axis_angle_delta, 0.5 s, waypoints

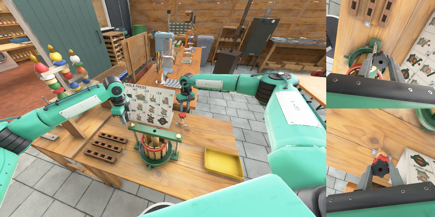R 647 -296 184, -12 -1 -99, -5 100 -1, 35. L 576 83 250, 1 0 -100, 95 -32 1, 35. Base. Camera 138 -21 694, 72 -17 -67, -24 -97 0

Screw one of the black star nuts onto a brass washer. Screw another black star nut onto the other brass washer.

right position: -7.5 3.4 3.7; rotation: 0.01 0.02 1.00 40.2; gripper: 2.5
left position: -2.5 -1.4 1.6; rotation: -0.07 0.19 0.98 3.4; gripper: 2.5
base: 0.0 0.0 0.0
